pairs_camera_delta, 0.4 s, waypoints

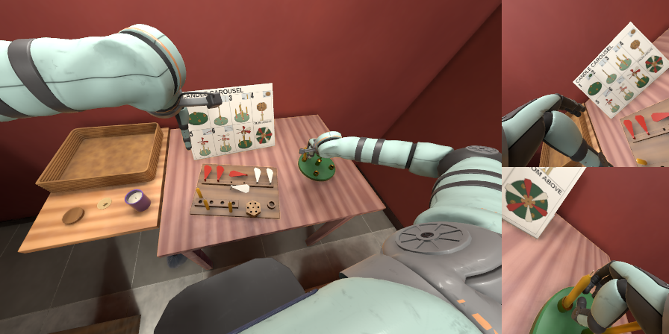R 253 -57 743, -5 54 84, 17 -82 54, 2, tips 15 29 90, 15 49 92, 5 36 59. L -155 -85 396, -4 60 80, 35 75 -56, 81, tips 13 10 103, 18 -89 104, 3 -90 105. Camera 606, 4 -60 -80

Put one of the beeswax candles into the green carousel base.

R: position x=+0 y=-3 z=-2 rotation rx=-2.4 ry=+0.2 rz=-0.2 grip=+13 thumb thumb_x=-1 thumb_y=-8 thumb_z=+0 index index_x=-1 index_y=+9 index_z=+0 middle middle_x=+0 middle_y=+0 middle_z=+3 | L: position x=+0 y=+0 z=+0 rotation rx=+0.1 ry=+0.0 rz=+0.0
